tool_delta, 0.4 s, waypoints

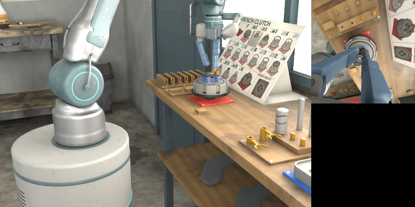R 200 318 1396, 0 100 -2, 95 -1 -31, 13. Base. Camera 437, -1 31 95, 100 3 0

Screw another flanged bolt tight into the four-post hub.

R496501499498501393500 B500500500
